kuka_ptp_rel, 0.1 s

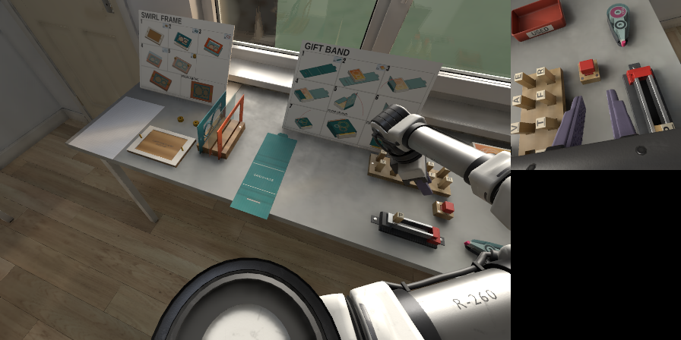R joints 90 103 -108 102 -115 97 128, 544 -481 107, -32 -62 -72, -89 45 0, 28. Torso joints 572. Base. Camera 244 -7 616, 61 -6 -79, -9 -100 0

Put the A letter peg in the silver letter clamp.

PTP_REL {A1 -2.31, A2 -0.73, A3 -0.31, A4 -5.26, A5 -0.19, A6 -1.11, A7 -2.68}
